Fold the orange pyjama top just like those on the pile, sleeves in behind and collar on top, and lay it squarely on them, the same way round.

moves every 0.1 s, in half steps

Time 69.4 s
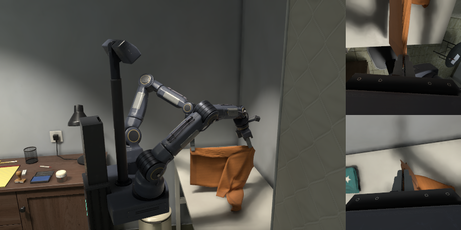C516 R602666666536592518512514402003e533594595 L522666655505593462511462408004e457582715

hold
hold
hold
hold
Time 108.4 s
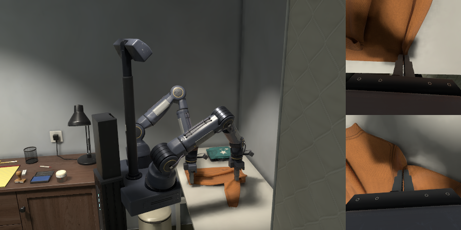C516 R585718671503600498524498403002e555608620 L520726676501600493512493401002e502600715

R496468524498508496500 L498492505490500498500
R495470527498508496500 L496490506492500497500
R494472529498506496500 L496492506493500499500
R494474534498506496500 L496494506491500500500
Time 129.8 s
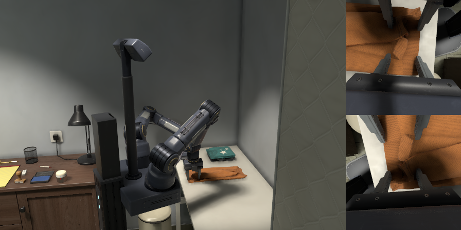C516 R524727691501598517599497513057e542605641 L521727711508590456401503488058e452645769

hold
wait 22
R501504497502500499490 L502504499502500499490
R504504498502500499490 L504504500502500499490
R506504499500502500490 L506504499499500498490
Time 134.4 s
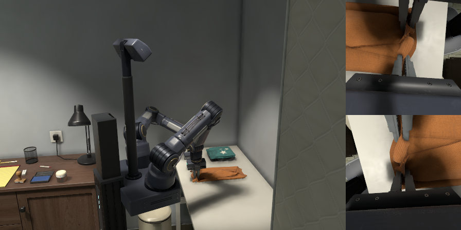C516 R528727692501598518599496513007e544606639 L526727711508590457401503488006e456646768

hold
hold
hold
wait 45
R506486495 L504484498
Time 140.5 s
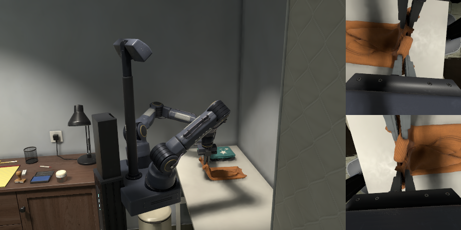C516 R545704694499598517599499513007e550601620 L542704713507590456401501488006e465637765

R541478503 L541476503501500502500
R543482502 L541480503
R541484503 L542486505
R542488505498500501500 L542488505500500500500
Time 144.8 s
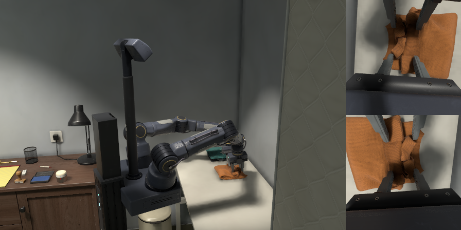C516 R593721700508598519599489512050e562626624 L591720719515589457401511488050e504654739

R521494502502500486500 L521494502502500486500
R521496502502500486500 L521496502502500486500
R521498502502500486500 L521496502502498486500
R521498503502500486500 L521498502501500484500
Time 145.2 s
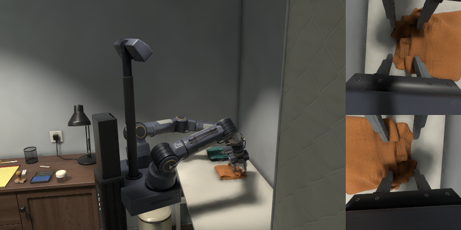C516 R598720700518596520597479512050e561624625 L595720720524588459403521488050e504655739

R521498503502500486500 L521498502501500484500
R521500502501500484500 L521500502502500486500
R521500502502500486500 L521498502502500486500
R521498502502500486500 L521498502502500486500
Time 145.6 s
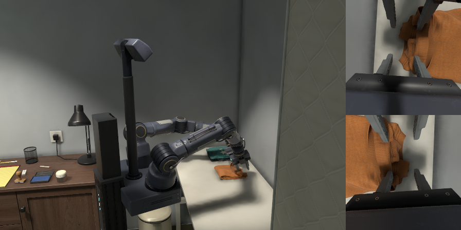C516 R602720701527594521595470512050e559623627 L600720720532586459405530489050e503656740

R522498501502500486500e499506507 L520500504503500488500e503518492
R521498502503500488500 L521500502501500488500
R522500501501500488500 L521500502501498488500
R523502503500500487500 L521500502502498486500
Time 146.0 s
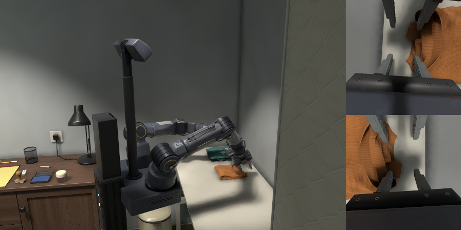C516 R607720701537590522591460512050e559623629 L605720721541582461409539489050e504659739

R521498502501500488500 L519498502503500488500
R510484502503500492500 L512484501500500491500
R502468499 L503468497
R495460498 L495460498
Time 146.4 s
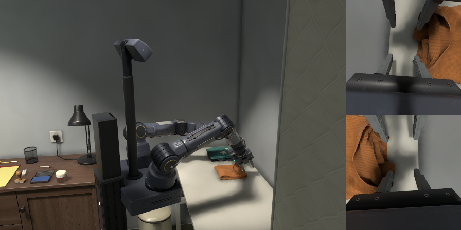C516 R610718702542588523588455511050e558621630 L608717722546580461412545489050e503658740

R495460498 L493460499
R495462498 L495460498
R495464498 L497464497
R495476498 L497476497
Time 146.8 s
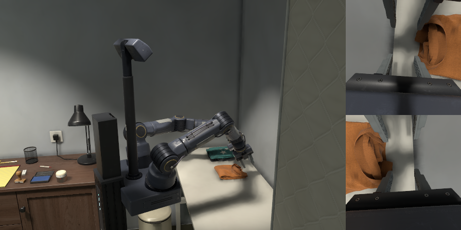C516 R609710702542588523588455511050e556616628 L607710722546580461412545489050e502653742

hold
hold
hold
hold
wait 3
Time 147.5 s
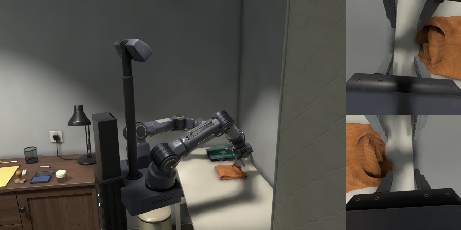C516 R609709702542588523588455511050e556616627 L607709721546580461412545489050e502653742

R480494496503498503500 L480492494503498503500
R459490492510496507500 L460488490510496507500
R447488491512494508500 L447486491512496508500
R450492492512494508500 L447490491510496508500e471472527
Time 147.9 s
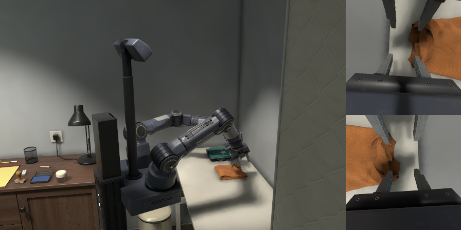C516 R601707701538588530590458511050e556611624 L599707720543584467410542490050e497647747

R450496492512494508500 L450496492510494507500e471474524
R451496494512494508500 L453496489510494507500
R450496492512494508500 L451496490510496508500
R450498492512494508500 L451498490509496509500
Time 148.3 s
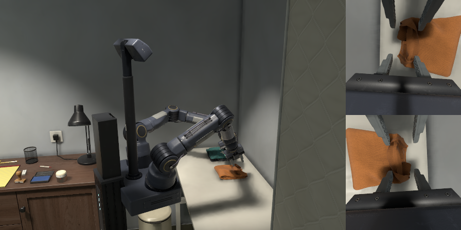C516 R591707700532586539592461511050e555606619 L589706718540588475408538489050e491640751

R453500493510494508500 L452502491508496507500
R453502493510496507500e500492487 L452504491510496507500
R453508493510496507500e496492495 L451508490510498507500
R453512493510496507500e490488507 L453512489508498507500
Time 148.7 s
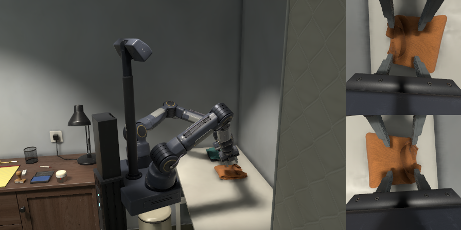C516 R582708699526585546593465512050e553603617 L580708717536591482407535489050e488633753

R454516495510496507500e484488518 L453516489507498506500
R452520496510496507500e491494515 L456518490509496505500
R450526492510496507500e516518491 L453522489510496507500
R450528492510496507500e541544464 L455524488508496507500
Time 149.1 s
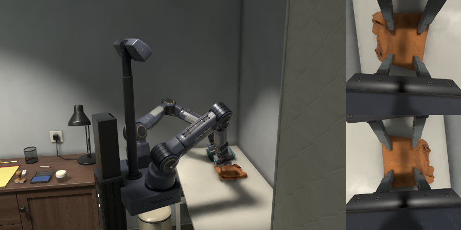C516 R572713698521582553594468512050e553603618 L570712715533594489406532488050e485628753

R453530493510498507500e550562451 L457528487508498507500
R458528495509498505500e547566454 L459528488507498506500
R474516497506498504500e529544471 L472518493
Re509516491
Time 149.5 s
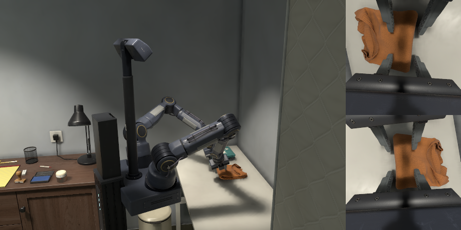C516 R566717697518580557595471512050e561614609 L564717713530595492405529488050e485626753

R496500500
hold
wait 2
R502508499 L500510500502500504500
R504516498500500504500 L502520499501500506500
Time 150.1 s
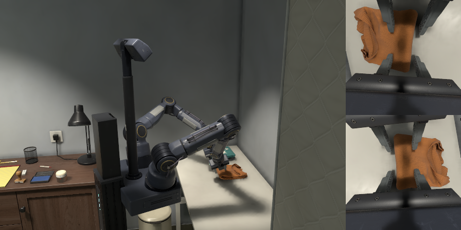C516 R566718697517580557595471512050e562615609 L564718713529595493405528488050e486627753

R504520498499500507500 L504524498501500506500
R503516501499500507500 L502522499498500505500
R500516500498500505500 L500520500498500505500
R500516500500500504500 L500518500499500507500
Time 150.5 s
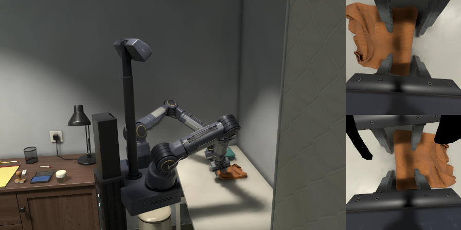C516 R566722698513582556596476512050e561616612 L564723713525596492404524488050e488631752

R499516498500500504500 L502514499e510520498
R499514498500500504500 L502512499e506518499
R500510500 L499510498501500502500e504516500
R499508498 L499508498e507510497
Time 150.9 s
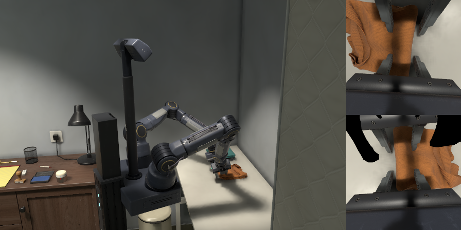C516 R567725698511582556597479512050e562617613 L565726713523597492403522488050e490634751

R499504498 L500504500
hold
hold
R497502499499500503500
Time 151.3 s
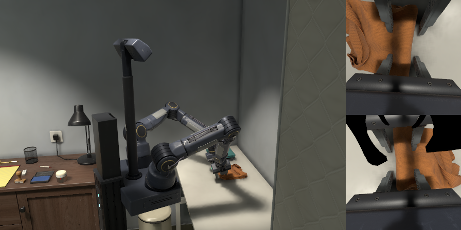C516 R567726698511582556597478512050e562618613 L565726713522597492403521488050e490634751

hold
R497500499500500500500
hold
hold
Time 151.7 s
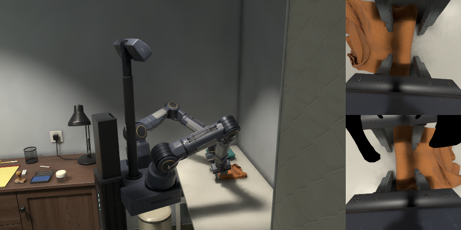C516 R567726697511582556597479512050e562618614 L565726713522597492403521488050e490634751

R497500499
hold
hold
L500500500
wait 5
L497500499
hold
R497500499500500500496 L499500498500500500496
R499500498501500502500 L500500500499500503500
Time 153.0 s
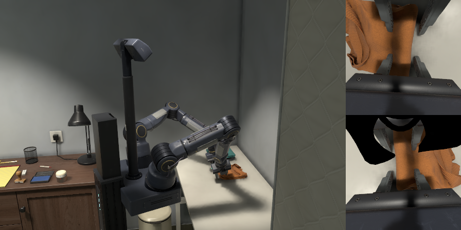C516 R567726697511582556597479512050e562618614 L565727714522597492403521488050e490634751

R500502500499500503491 L500500500499500503491
R500502500500500500500 L500500500500500500500
R497502499500500496494 L499500498502500495495
R497502497501500493500 L499500498501500493500
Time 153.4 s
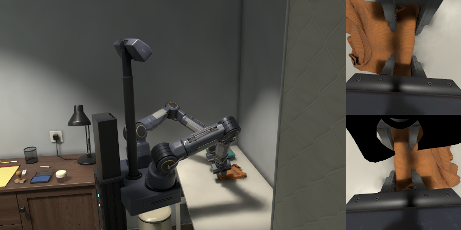C516 R567726697512582556597477512036e562619613 L565727714523597492403522488036e490634751

R497502499500500491492 L499500498500500491492
R497502499500500491500 L499500498502500490500
R497502499502500490496 L500500500502500490496
R499502498501500488500 L500498500501500488500
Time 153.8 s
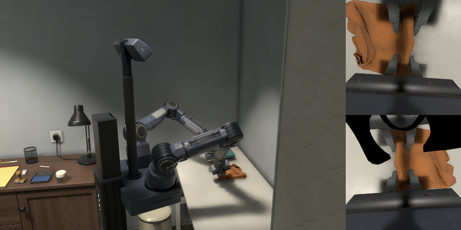C516 R567726697518580557595470512025e565624608 L566727714530595493405529489025e489633752

R499502498501500488493 L500500500502500486493
R500500500502500486500 L501500502502500486500
R500500500502500486494 L500500500502500486495
R500500500501500488500 L500498500501500488500
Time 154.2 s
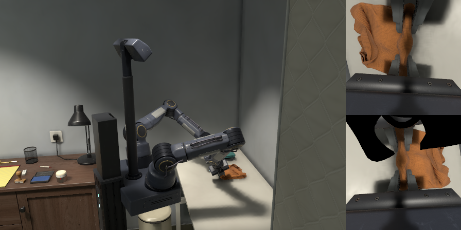C516 R568725698525577558591461512015e567629605 L566726714540592494409539489016e487631753

R500500500502500490500 L500500500502500490500
hold
L499500498
hold
R499500498499502498493 L499500498500500500493
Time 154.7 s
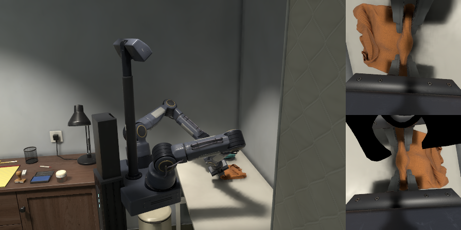C516 R568726698528576559590458512015e567632604 L566726714543590494410542489016e486631753

hold
R500500500500500500500
hold
hold
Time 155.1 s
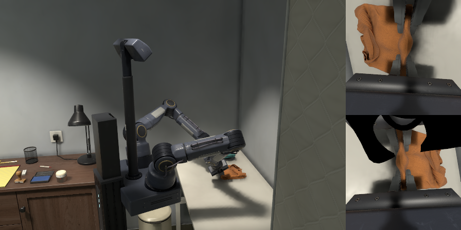C516 R568725698528576559590457511010e567632604 L566726714543590494410542489012e486631753

hold
R499502498498500501495 L498502501500500500494
L498502501500500500494
R499504498500500500495 L497502499500500500495
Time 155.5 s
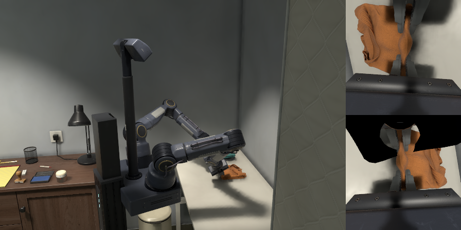C516 R568725698528576559590458512009e567631605 L566726714543590494410542489010e486631754

R499504498500500500495 L499502498500500500495
L499502498501500502495
hold
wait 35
R499502498 L497500499
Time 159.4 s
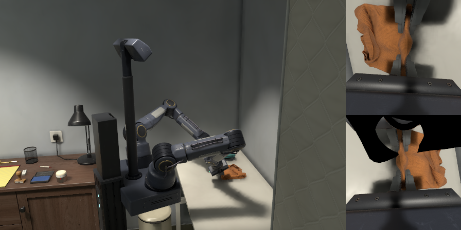C516 R568725698528576559590457511009e567632604 L566726714543590494410542489010e486631753

R501492497499500503500 L500490500
R502478499 L502478499499500503500
R503470501497500503500 L504468500
R503466501499500503500 L504464500499500503500
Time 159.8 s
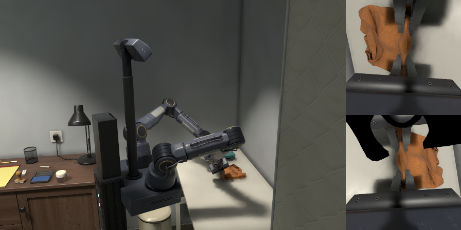C516 R568722698527577558591459512008e566627605 L567722714541591494409540489010e486628753

R504462498500500504500 L504462500499498503500e496488500
R504462498 L504462500500498504500e496488500
R503460501499500503500 L503460501e495486498
R503460501499500503500 L502460499501500502500
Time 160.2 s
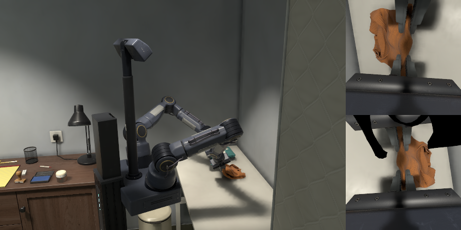C516 R569714698525577558592462512008e563617605 L568715714539592494408538488010e485625753

R502458499500500504500 L502458499499500503500
R502456499500500504500 L503454501500500504500
R502454499498500505500 L503452501498500505500
R502450499498500505500 L503450501500500504500
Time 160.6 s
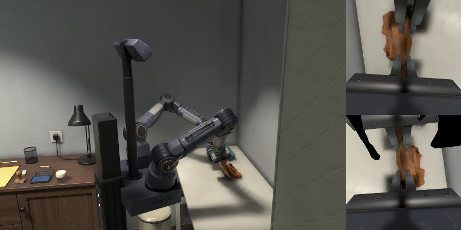C516 R570705698522579558593465512008e556605607 L568706714536593494407535488010e483621752

R503446501498500505500 L501448502500500504500
R501448502500500504500 L501448502500500504500
R499450503501502506500 L501448502499500507500
R499454498499500507500 L502450499499500507500e500490496
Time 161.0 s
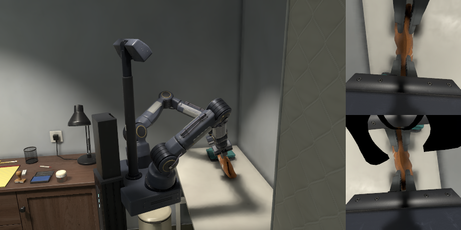C516 R571694699520580557594468512008e550596607 L569695715532595493406531488010e482616750

R497452499499500507500 L501452502500500504500e499492498
R496456502499500507500 L497456503500500504500
R494460505 L494458507500500504500
R493462508 L493460508
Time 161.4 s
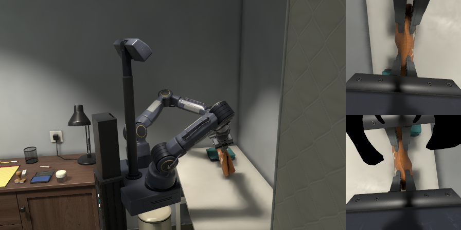C516 R571685699516581557595473512008e552596600 L569686715528596493404527488010e481613750

R489462514501500502500 L491462513499500503500
R486464517500500504500 L486466517
R483466521 L482466524499500503500
R480468524 L479466525
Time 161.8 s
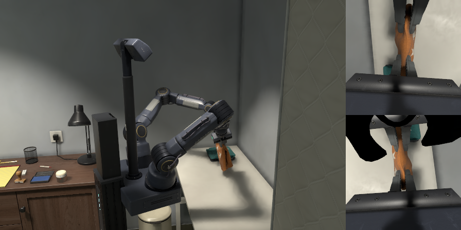C516 R568678703514581557596475512008e551595600 L566678719527596492404526489010e478610750

R478470528501500502500 L479468527501498502500
R477472526499500503500 L479472527501498502500
R485482516 L486482517499500503500
hold
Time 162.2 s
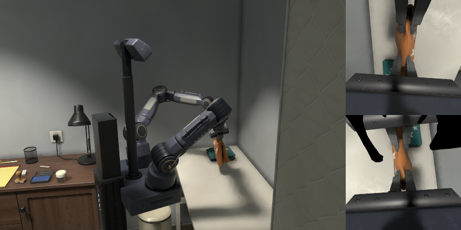C516 R564672708514582556596476512008e549594603 L563673725525596492404524488010e473607751

hold
hold
hold
hold
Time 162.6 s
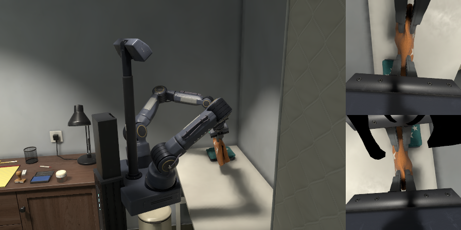C516 R565672708514582556596476512008e549594603 L563673725525596492404524488010e473607751

L497498499
hold
hold
hold
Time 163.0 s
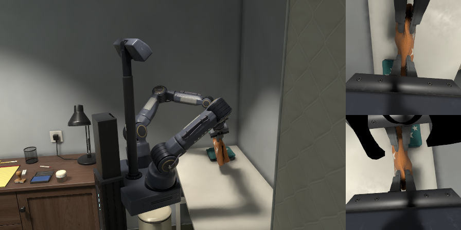C516 R565672708514582556596476512008e549594603 L563673725525596492404524488010e473607751

hold
hold
hold
hold
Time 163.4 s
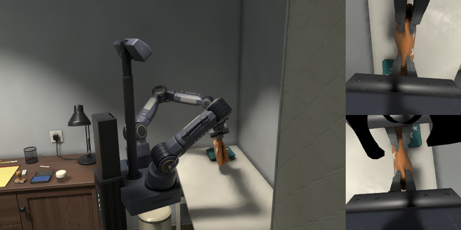C516 R565672708514582556596476512008e549594603 L563673725525596492404524488010e473607751

hold
hold
hold
hold
